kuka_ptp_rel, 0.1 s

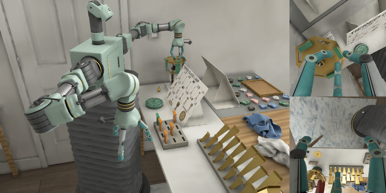R joints 107 85 -89 118 -129 133 75, 336 -450 373, 0 0 -100, 0 100 0, 142, tips 0 -82 147, 71 41 147, -71 41 147. L joints 95 92 -90 76 -124 115 -116, 330 666 300, 4 -9 -100, 46 -88 10, 31, tips 0 23 147, 20 -12 147, -20 -12 146. Torso joints 432. Base. Camera 612 -1128 969, -26 83 -49, 96 28 -3

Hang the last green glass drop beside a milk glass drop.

L: PTP_REL {A1 0.02, A2 0.87, A3 0.47, A4 5.08, A5 0.02, A6 0.05, A7 3.16}
L: GRIP(31.2)
